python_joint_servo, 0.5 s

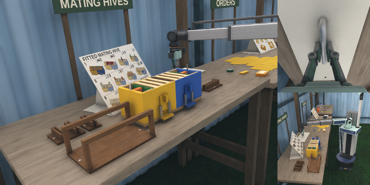R joints 47 89 219 219 0 -89 -74, 656 -661 44, 0 0 -100, -45 89 0, 11. Torso joints 644. Camera 1206 748 408, -19 -93 -31, -97 23 -10
arm.servo_j([0.829, 1.558, 0.219, 0.219, 0.002, -1.559, -1.294])
arm.gripper.move(0.011)
torso.move(0.644)

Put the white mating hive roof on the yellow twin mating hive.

arm.servo_j([0.829, 1.581, 0.218, 0.218, 0.002, -1.582, -1.294])
arm.gripper.move(0.001)
